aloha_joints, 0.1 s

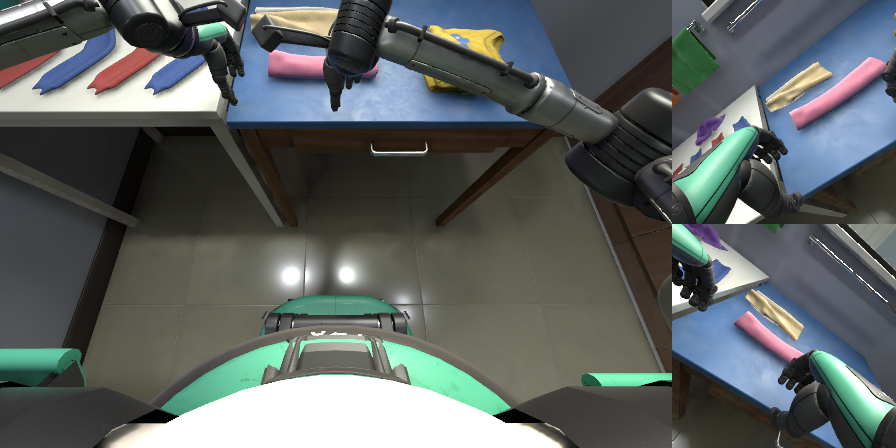R joints 78 27 -73 106 31 -85 73, 564 1 830, 8 6 -99, 100 -1 8, 34, tips 15 22 124, 21 71 125, 4 72 125, -12 71 122, -27 74 109. L joints 92 60 -85 111 51 -63 61, 588 197 833, 4 -5 -100, -100 0 -4, 56, tips 15 -11 124, 21 -82 125, 4 -82 125, -13 -83 122, -28 -85 109. Torso joints 164. Base. Head 0 56. Camera 165 0 1177, 35 0 -94, 0 -100 0
[1.599, 1.042, -1.477, 1.939, 0.884, -1.093, 1.057, 0.58, 0.015, -0.011, 0.124, 0.021, -0.082, 0.125, 0.004, -0.082, 0.125, -0.013, -0.083, 0.122, -0.028, -0.085, 0.109, 1.369, 0.472, -1.276, 1.856, 0.536, -1.488, 1.280, 0.36, 0.015, 0.022, 0.124, 0.021, 0.071, 0.125, 0.004, 0.072, 0.125, -0.012, 0.071, 0.122, -0.027, 0.074, 0.109, 0.164, 0.000, 0.000, 0.000, -0.001, 0.977]

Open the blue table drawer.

[1.599, 1.040, -1.478, 1.936, 0.884, -1.092, 1.056, 0.58, 0.015, -0.012, 0.124, 0.021, -0.082, 0.125, 0.004, -0.082, 0.125, -0.012, -0.083, 0.122, -0.028, -0.085, 0.109, 1.369, 0.471, -1.276, 1.853, 0.537, -1.487, 1.279, 0.36, 0.015, 0.022, 0.124, 0.021, 0.071, 0.125, 0.004, 0.072, 0.125, -0.012, 0.071, 0.122, -0.027, 0.074, 0.109, 0.164, -0.004, 0.000, 0.000, -0.001, 0.975]
